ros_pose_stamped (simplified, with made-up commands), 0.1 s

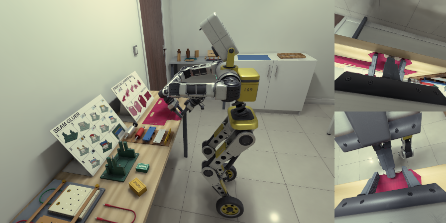R 347 -51 17, -61 5 -79, 7 100 0, 64. L 342 -48 21, 64 -4 -76, 7 100 0, 0. Base. Camera 194 1159 707, 19 -86 -48, -98 -17 -7
right_pose: {position: {x: 0.3474, y: -0.0505, z: 0.0166}, orientation: {x: -0.034, y: -0.945, z: -0.012, w: 0.325}}
right_gripper: {position: 0.0635}
left_pose: {position: {x: 0.3420, y: -0.0476, z: 0.0209}, orientation: {x: 0.031, y: 0.939, z: -0.012, w: 0.343}}
left_gripper: {position: 0.0000}
base: {forward: 0.0000, left: 0.0000, turn_left: 0.000}

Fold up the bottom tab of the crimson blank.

right_pose: {position: {x: 0.3429, y: -0.0514, z: 0.0087}, orientation: {x: -0.034, y: -0.944, z: -0.010, w: 0.328}}
right_gripper: {position: 0.0636}
left_pose: {position: {x: 0.3480, y: -0.0482, z: 0.0179}, orientation: {x: 0.031, y: 0.939, z: -0.012, w: 0.344}}
base: {forward: -0.0001, left: 0.0000, turn_left: 0.000}
